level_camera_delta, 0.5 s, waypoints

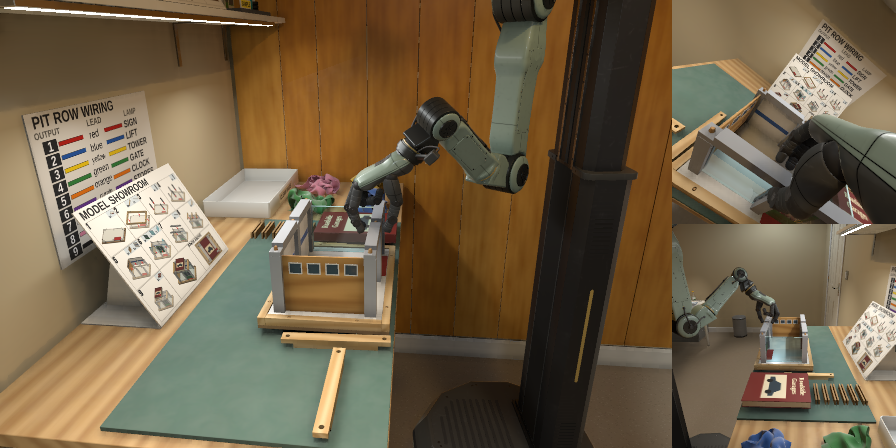R 72 385 1002, -3 100 1, -99 -3 16, 38, tips 19 27 149, 31 84 150, 8 84 150, -13 49 77. Base. Camera 581, -1 36 93, 100 3 0

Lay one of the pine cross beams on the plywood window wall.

R495476493501493499498t500501500i500498500m500499500r500500502
